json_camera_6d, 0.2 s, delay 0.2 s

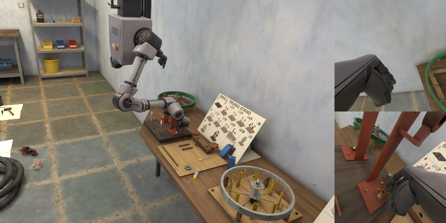R 80 120 1665, -8 87 50, 56 -37 74, 0, tips 15 38 108, 21 51 109, 5 45 63, -12 43 56, -28 40 51. L -39 -379 2185, -6 90 43, -66 28 -69, 0, tips 21 -44 81, 20 -47 125, 5 -44 74, -11 -40 66, -27 -38 60. Base. Camera 871, 6 -90 -42
{"right": {"position": [0.080, 0.120, 1.665], "rotation": [-0.827, -0.335, 0.452, 0.557, -0.373, 0.742], "gripper": 0.000, "thumb": [0.015, 0.038, 0.108], "index": [0.021, 0.051, 0.109], "middle": [0.005, 0.045, 0.063], "ring": [-0.012, 0.043, 0.056], "little": [-0.028, 0.040, 0.051]}, "left": {"position": [-0.039, -0.379, 2.185], "rotation": [0.745, 0.321, -0.585, -0.665, 0.285, -0.691], "gripper": 0.000, "thumb": [0.021, -0.044, 0.081], "index": [0.020, -0.047, 0.125], "middle": [0.005, -0.044, 0.074], "ring": [-0.011, -0.040, 0.066], "little": [-0.027, -0.038, 0.060]}, "base": [0.000, 0.000, 0.000]}

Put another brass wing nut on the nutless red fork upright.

{"right": {"position": [0.080, 0.123, 1.666], "rotation": [-0.826, -0.336, 0.452, 0.557, -0.373, 0.742], "gripper": 0.001, "thumb": [0.017, 0.045, 0.104], "index": [0.020, 0.044, 0.104], "middle": [0.005, 0.044, 0.063], "ring": [-0.012, 0.043, 0.056], "little": [-0.027, 0.039, 0.051]}, "left": {"position": [-0.039, -0.379, 2.185], "rotation": [0.743, 0.321, -0.587, -0.667, 0.282, -0.690], "gripper": 0.000, "thumb": [0.021, -0.044, 0.081], "index": [0.020, -0.048, 0.125], "middle": [0.005, -0.043, 0.075], "ring": [-0.011, -0.040, 0.066], "little": [-0.027, -0.037, 0.060]}, "base": [0.000, 0.000, 0.000]}
